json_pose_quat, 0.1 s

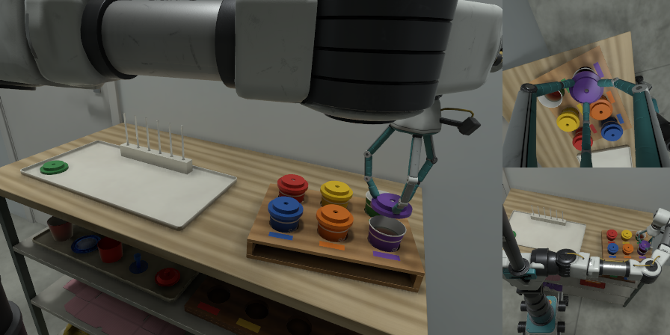R 319 -723 155, 0 0 -100, -55 83 0, 53, tips 0 -33 199, 28 17 199, -28 16 199. Base. Camera -289 -568 478, 88 19 -43, 23 -97 5
{"arm": {"position": [0.319, -0.723, 0.155], "rotation": [0.000, -0.287, 0.958, 0.001], "gripper": 0.053, "thumb": [0.000, -0.033, 0.199], "index": [0.028, 0.017, 0.199], "middle": [-0.028, 0.016, 0.199]}, "base": [0.000, 0.000, 0.000]}

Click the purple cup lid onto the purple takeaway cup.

{"arm": {"position": [0.320, -0.724, 0.146], "rotation": [0.001, -0.287, 0.958, 0.000], "gripper": 0.038, "thumb": [0.000, -0.031, 0.199], "index": [0.025, 0.015, 0.198], "middle": [-0.024, 0.014, 0.198]}}
